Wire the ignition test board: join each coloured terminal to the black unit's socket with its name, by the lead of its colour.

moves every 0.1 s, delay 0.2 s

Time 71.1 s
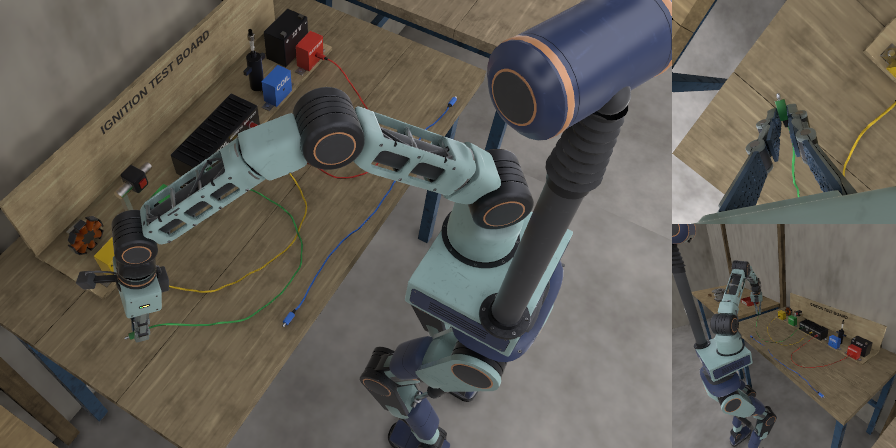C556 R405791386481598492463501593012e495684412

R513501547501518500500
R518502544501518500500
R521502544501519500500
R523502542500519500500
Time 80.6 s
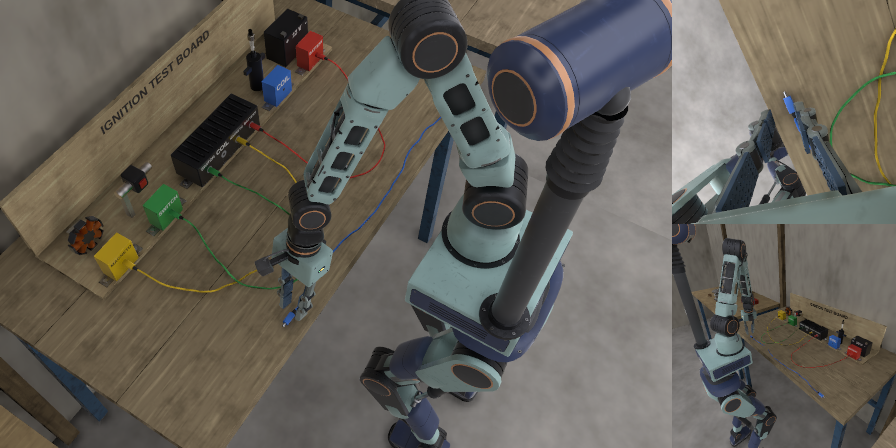C556 R477799399486598484424500565030e528655428

R497517503500492500500
R498516502500494500500
R498514501500497500500
R499511500
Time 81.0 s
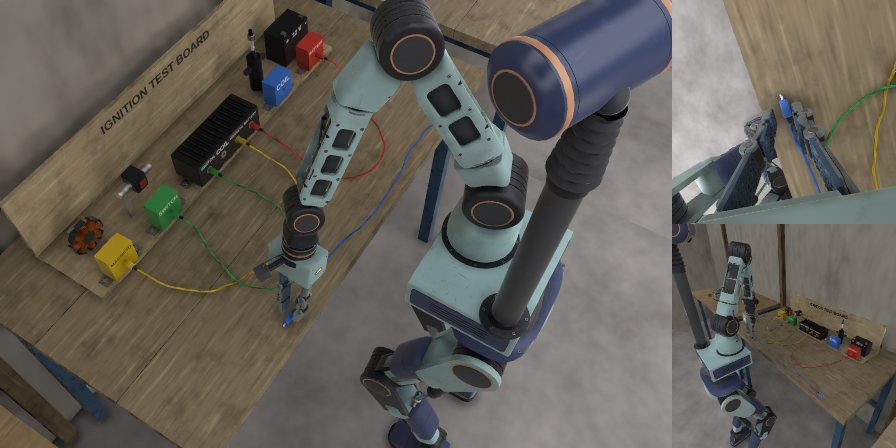C556 R475805401488598483417500556024e521659431

R500508500500499500500
hold
R501502500500500500490
R501502500500500500490
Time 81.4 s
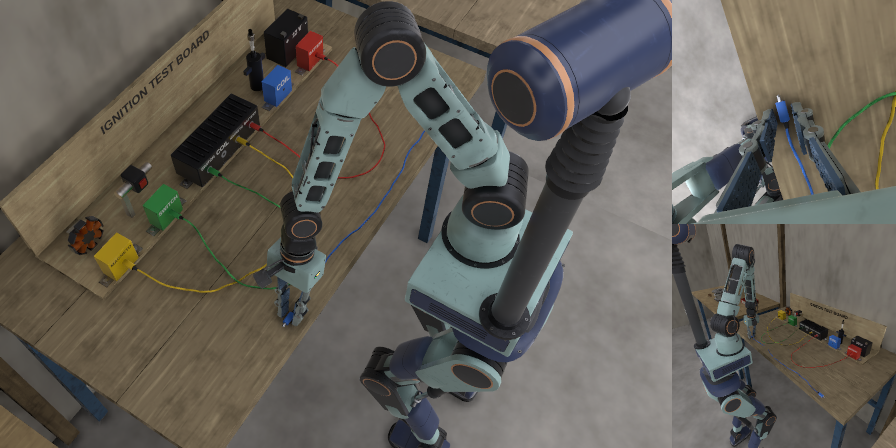C556 R475810401489598482416500554024e516662432

R501502500500500500490
R500502500500500500483
hold
hold
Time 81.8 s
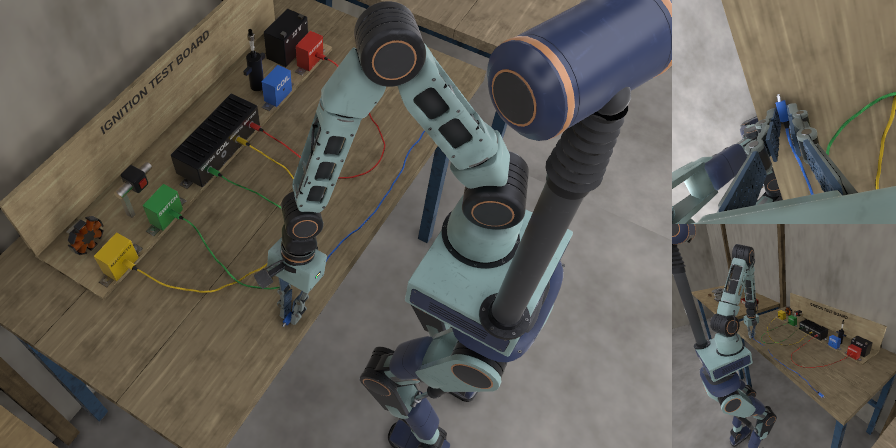C556 R475810401489598482415500553013e516662431

hold
hold
hold
hold
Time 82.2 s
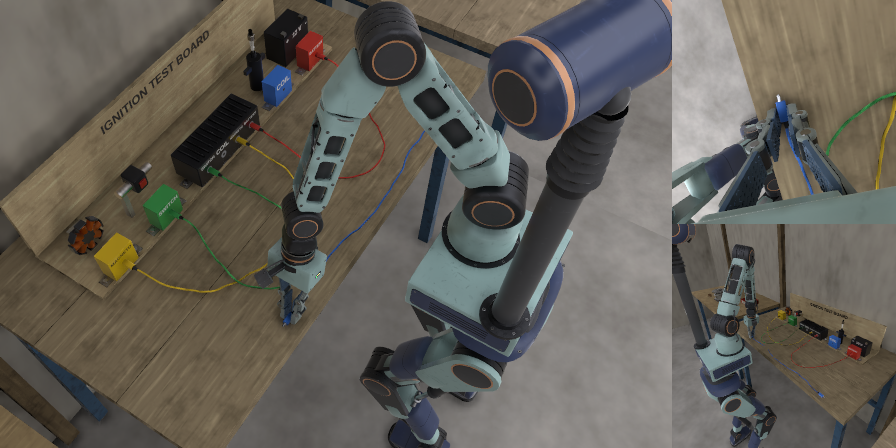C556 R475810401489598482415500553012e516662431

R497489502500501499500
R493476505500504499500
R487466509500509500500
R482464512500515500500
R474470518500518500500
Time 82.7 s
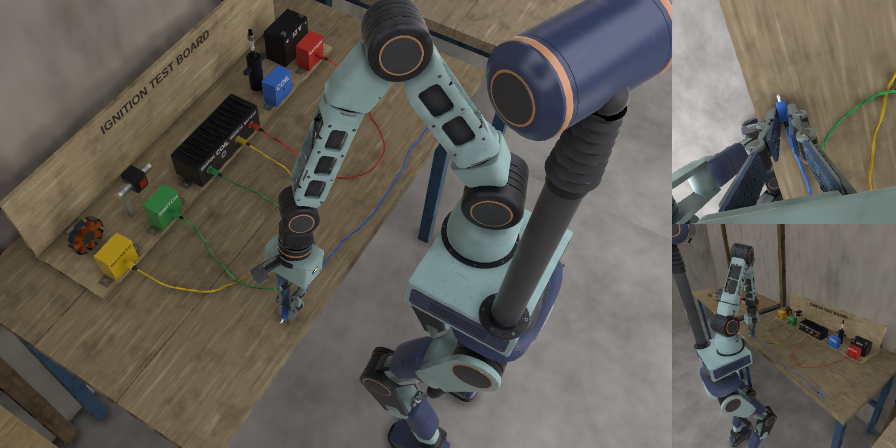C556 R473805402489598483417500556012e520660432

R468480525500518500500
R463489529500518500500
R462496530500519500500
R462500531500519500500
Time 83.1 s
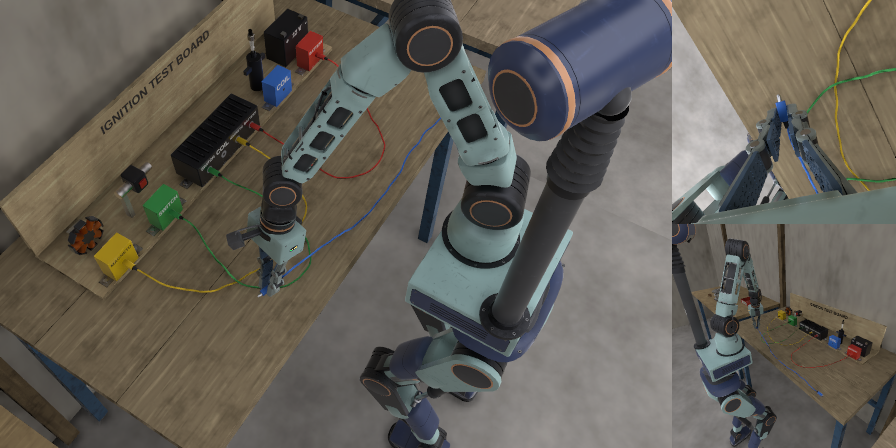C556 R463792410485598486433500574012e528656432

R462501532501519501500
R464501534501519501500
R469500536500518501500
R476501541500518501500e487509503
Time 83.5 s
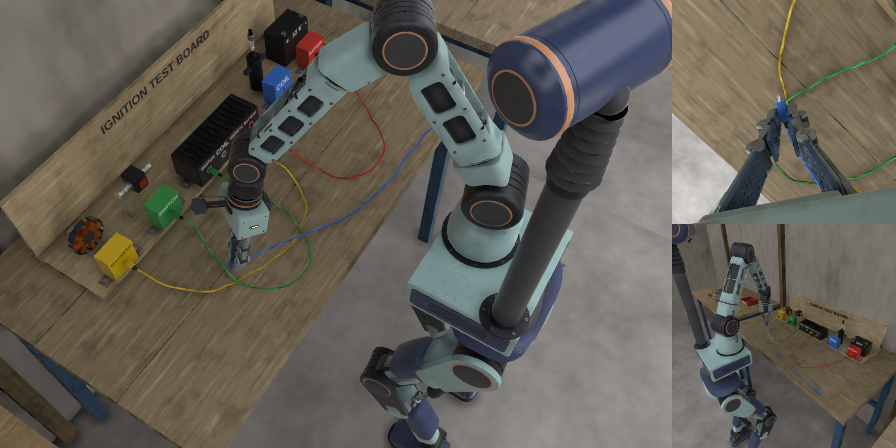C556 R447792424482598491457501590012e520660434

R483501545500519500500e490508504
R492502546501519500500
R502502548501518500500
R511502548501518501500
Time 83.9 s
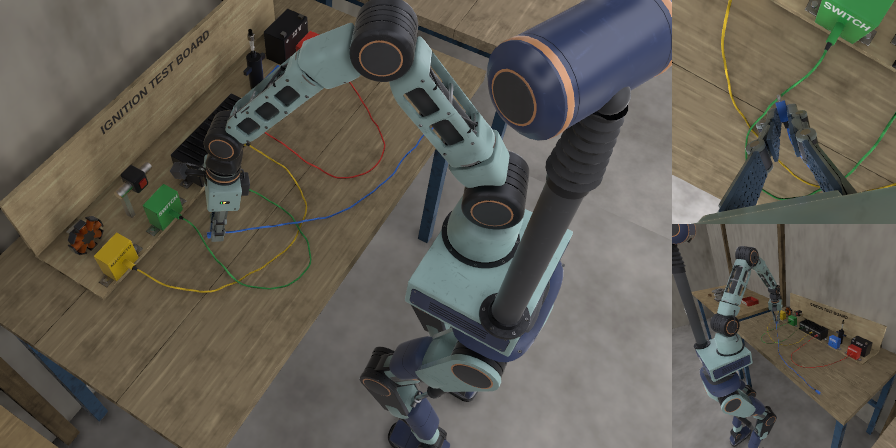C556 R436792439480598495480501598012e514664436

R518502545500519501500
R522502542500519500500
R523503543501519499500
R519505543501518500500
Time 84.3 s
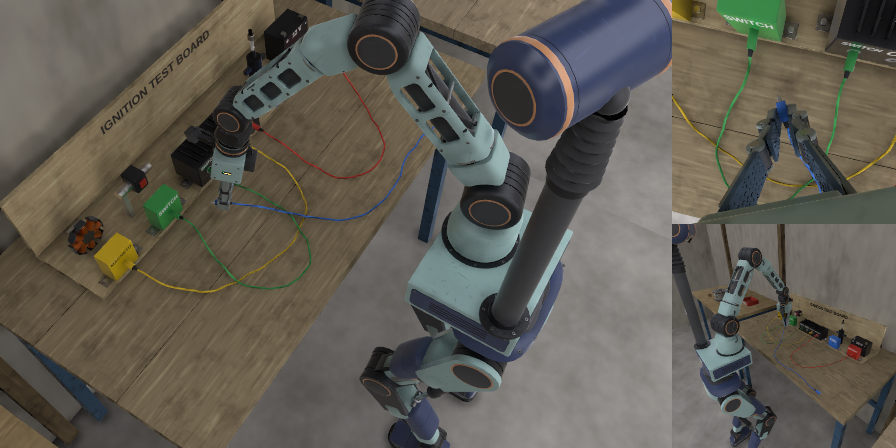C556 R440793462479598502512501599012e516665440

R515507544500518500500
R502511537500516499500
R489514531501515499500
R483513520501510500500
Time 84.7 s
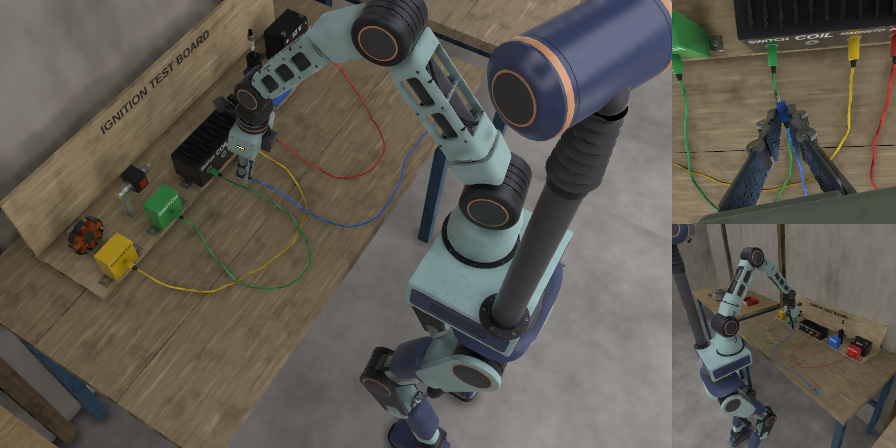C556 R448795481481598507539501592012e517665445

R485509511501505501500
R492504505
R496502501
hold
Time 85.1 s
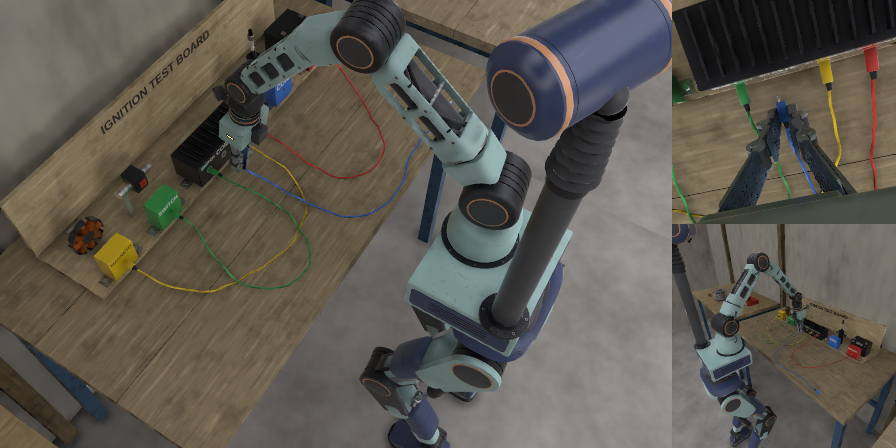C556 R443800491483598511553500585012e509672448

hold
hold
R500499502
R499499503
R498500504500500501500
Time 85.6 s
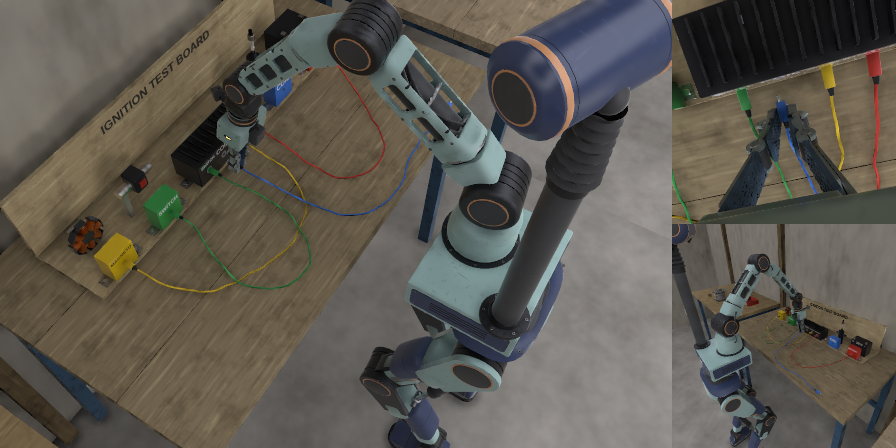C556 R442801491482598511553500585012e509672448

R498500504
R498499505500500501500
R498499505
R498500505500500501500
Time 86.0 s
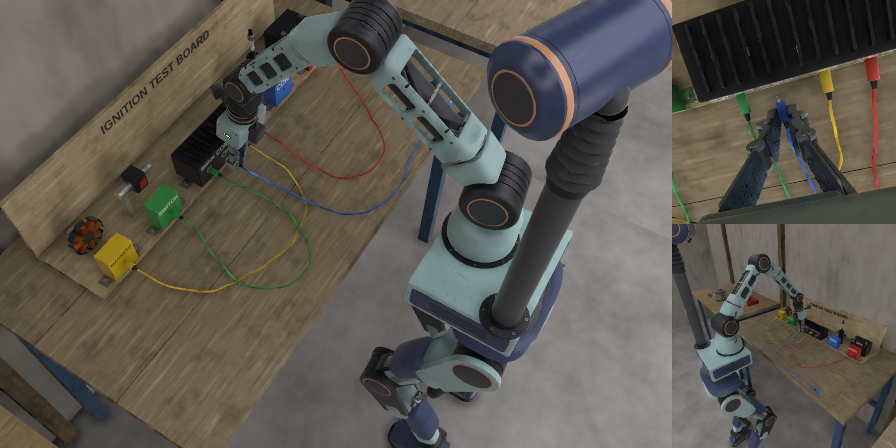C556 R442800493482598511553500585012e509673449

R498500504
R497500503
R496500503
R496500503
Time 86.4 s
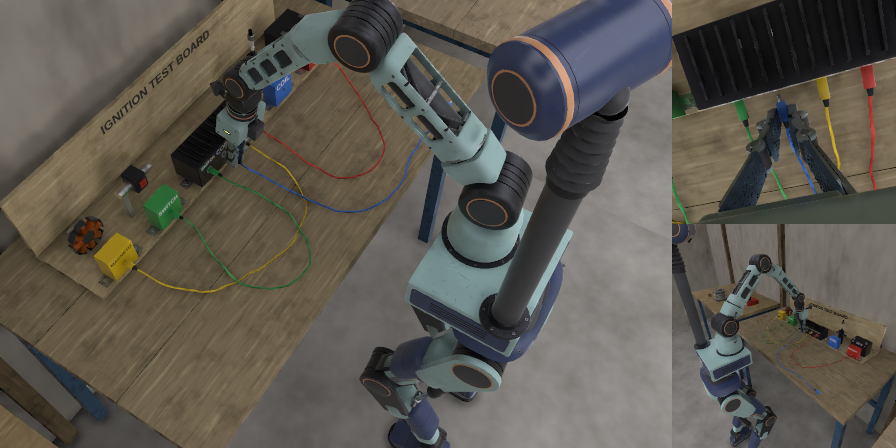C556 R441800494481597511553501585012e509673450

R496500503
R494499503
R493499504
R491499504
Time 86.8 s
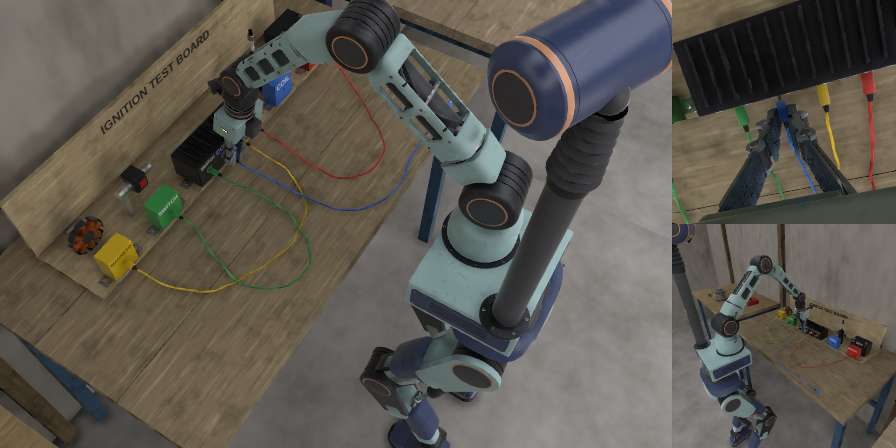C556 R439800496481598511553501585012e508675451

R490499505
R489499506
R488498507
R487498507
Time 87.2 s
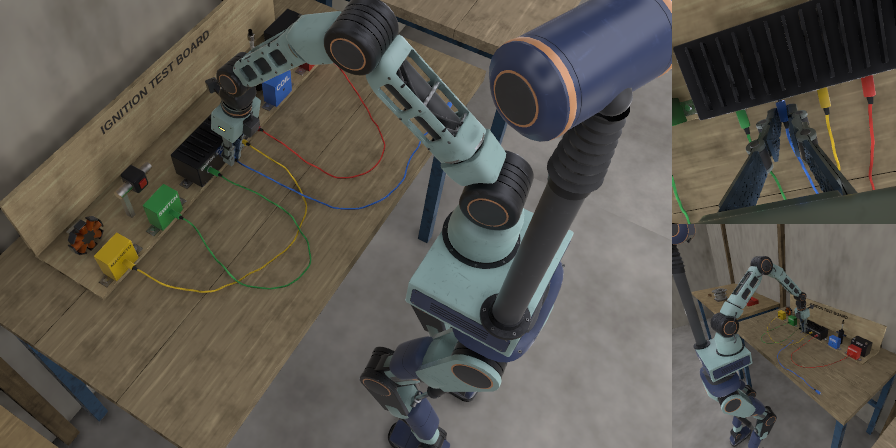C556 R439800496482598510553501585012e507676451

R487498507502499503500
R485498508
R499502501500500500500
R499501500
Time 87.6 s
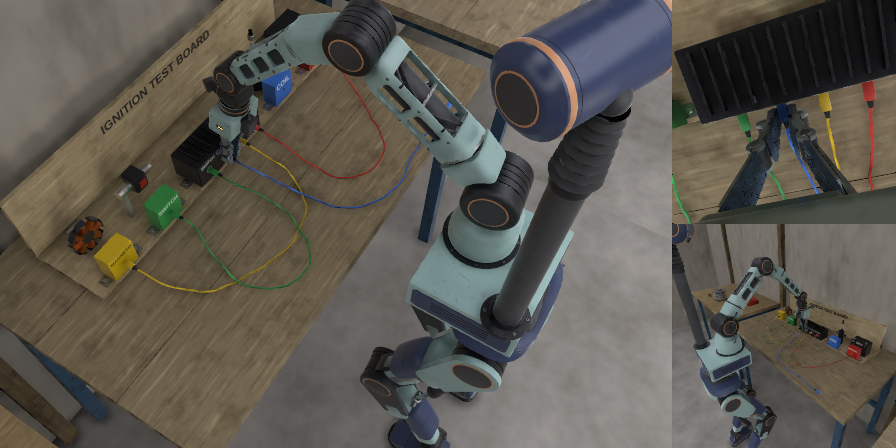C556 R438800497483598510553500585012e506677452

hold
hold
hold
hold
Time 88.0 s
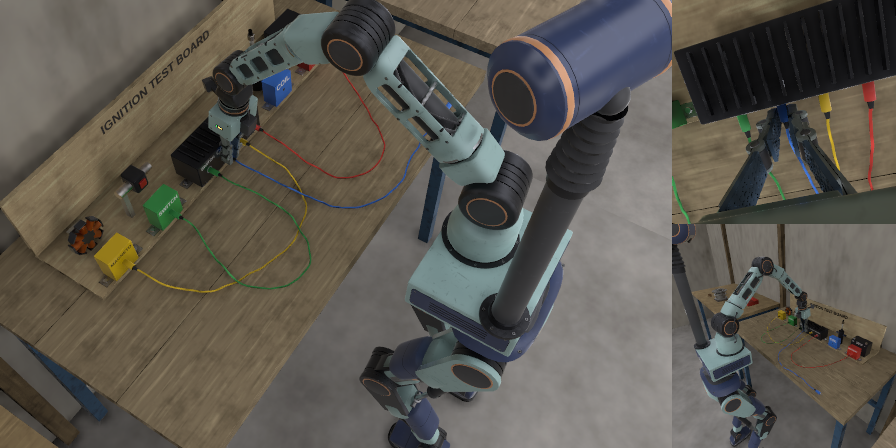C556 R438800497483598510553500585012e506677452

R500501500
R501501499
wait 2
R501501499500500500518
hold
